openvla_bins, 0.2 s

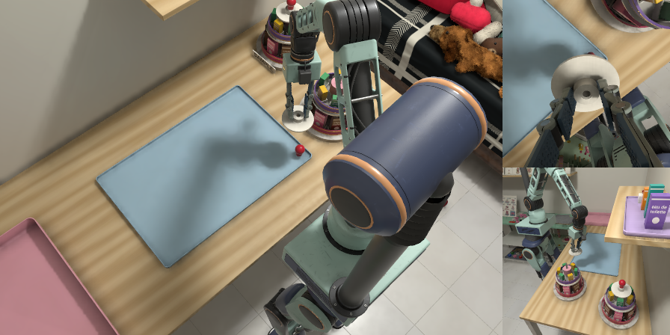R 139 -166 1449, 1 71 70, 99 -11 9, 33. Base. Camera 1374, 2 -49 -87

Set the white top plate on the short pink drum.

150 98 118 129 130 130 54 128 128 128
